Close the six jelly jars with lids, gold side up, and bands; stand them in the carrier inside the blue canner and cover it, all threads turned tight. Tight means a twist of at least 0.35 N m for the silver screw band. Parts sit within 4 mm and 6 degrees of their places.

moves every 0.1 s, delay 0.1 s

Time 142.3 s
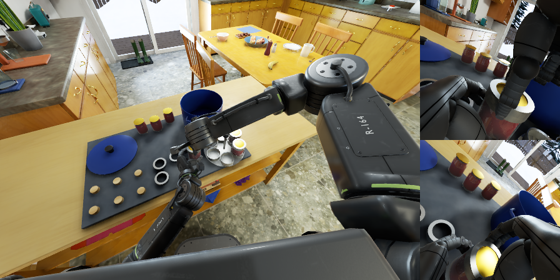C552 R483612332500600500467500595048t512508604i520569605m505570605r492536547l482535543e561540317 L483624331542545579588500453050t511493604i520430606m505430606r492464547l482465543e438627230

R501499498500454500500 L497499501500527500500t500503500i500498500m500498500
R501499498500444500500e525484492 L497499502500533500500t500506500i500494500m500493500r500500501l500500501
R501499498500440500500 L496500502500535500500t500504500m500494500r500501504l500501503
R501498498500440501500e501465492 L496499502500535500500t501502500
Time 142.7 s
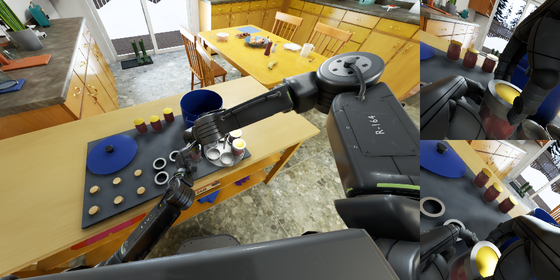C552 R483613331502600499429502570048t512509604i520569605m505570605r492536547l482535543e568537315 L483624331561546565573500431059t512497604i520426606m505426606r492464548l482465544e421623234

R500496500501446502500e495474495 L496499502500532499500r500502505l500502505
R499495502501453503500e506503499 L497498501500529499500r500500503
R499495503501457503500e515537503 L497499501500526500500r500500502l501501503
R500496501500457503500 L498499502500525500500r500500502
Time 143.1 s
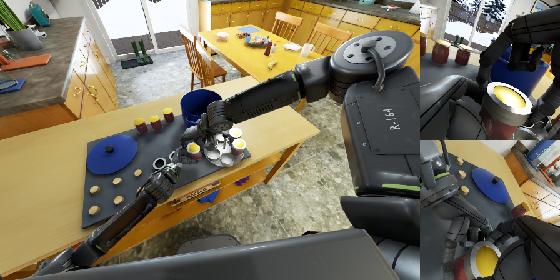C552 R483613331502600500402502521048t512509604i520569605m505570605r492536547l482535543e570534315 L483624331579545541546500411062t513498604i520424606m505423605r492465553l482467549e404613242

R502498499500455502500 L498499503499526500500t500498500m500501500r500501502l501500501
R502498498500463502500t504539489i498481497m500480494 L497499502499521500500t500494500i500504500m500505500
R501498498500475502500 L496499501500514500500
R500498498500487501500 L497499500500507500500t500494500i500504500m500505500
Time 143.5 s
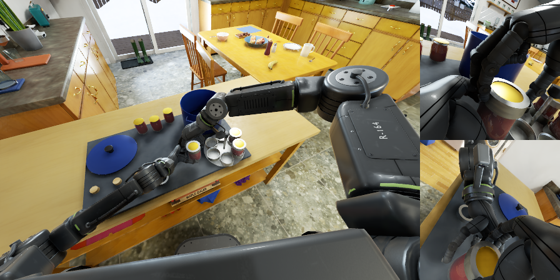C552 R483612331500600500402500478048t513508604i520569605m505570605r492536547l482535543e572548315 L483624331587546520523500403057t513495604i520426606m505426605r492466555l482468550e393603250

Lt500495500i500504500m500505500
R500499499500508500500 L501499498500496500500i500504500
R500499499500523500500e503479498 L502499497500487500500t501488499i500505500m500506499
R500499499500536500500 L503499496500480500500t502470494i499513499m500513497r500500498l500500498
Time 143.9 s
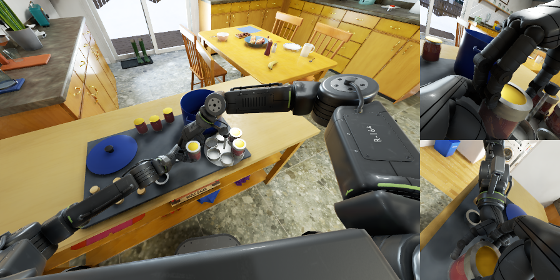C552 R483612331500600500403500475048t513509604i520569606m505570605r492536547l482535543e572547315 L482624331587545518521500402050t512492604i520429606m505429606r492466555l482468550e394603249

R500499499501543500500 L502499495500475500500t504459487i499519497m500520494e538538470
R501499498500545500500e488454496 L502499495500473500500t503465490i499518497m500518495r500500497e544538470
R501499497500547500500 L501499496500470500500t503470492i499517497l501500498e551537470
R500499497499551501500 L501499496501469500500t502476495i499514498m499515497r500500498e559536471
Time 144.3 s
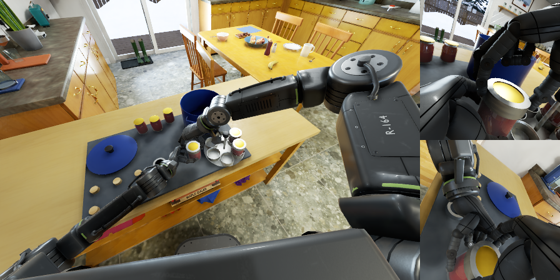C552 R483613332502600501402501518048t514509604i520569606m505570605r492536547l482535543e570534315 L483624331580546538543499410046t512488604i520430605m506429605r492466553l482467548e406615240

R499499499500556502500 L502498496501466500500t502484497i499509499m499510498r500500498l501499498e567534471
R499498501501562502500 L502498496501464500500t502487499i499505500m500507499r500500498l500500498e574530474
R499498502502563502500t503540487i498478496m500478493 L503498496500463500500t502489499i500503500m500504499r500500498e577523478
R499498501502560501500 L502498496500465500500t502491500i500502500m500503500r500500498l500500498e572516484
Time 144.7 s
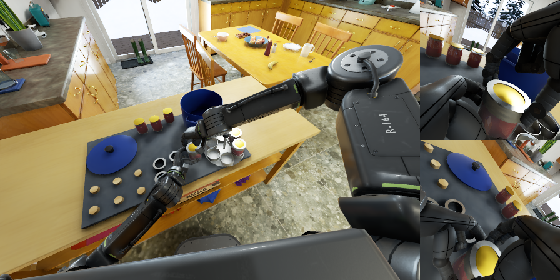C552 R483613331501600499428502569048t513509604i520569606m505571605r492536547l482535543e568538316 L483624331562546564572500430048t512491604i520431605m505431605r492466551l483467546e426624232

R499498500502548501500e467507506 L502498496500472500500t502493500i500501500m500502500r500499498l500499499
R500499500501532500500 L502499497500482500500t502491500i500502500m500504500r499499499
Rt504539488i497479496m499479494 Lt502487499i499505500m500506499r499499500l500499500
Lt502481497i499508499m500510498r499499500l500499500
